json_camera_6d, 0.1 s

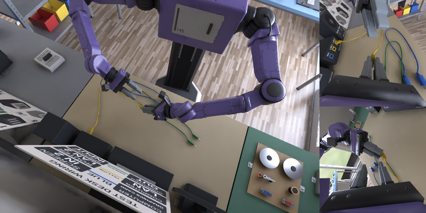R -108 -59 815, 74 55 39, -68 61 41, 34. L -65 11 843, -80 -5 59, 53 -51 68, 12. Base. Camera 869, 6 -39 -92
{"right": {"position": [-0.108, -0.059, 0.815], "rotation": [0.010, 0.566, -0.825, -0.676, 0.612, 0.412], "gripper": 0.034}, "left": {"position": [-0.065, 0.011, 0.843], "rotation": [-0.262, -0.861, -0.435, 0.533, -0.505, 0.679], "gripper": 0.012}, "base": [0.000, 0.000, 0.000]}

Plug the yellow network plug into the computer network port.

{"right": {"position": [-0.101, -0.053, 0.822], "rotation": [0.007, 0.567, -0.824, -0.684, 0.604, 0.410], "gripper": 0.034}, "left": {"position": [-0.044, -0.005, 0.829], "rotation": [0.052, -0.983, -0.179, 0.492, -0.130, 0.861], "gripper": 0.000}, "base": [0.000, 0.000, 0.000]}
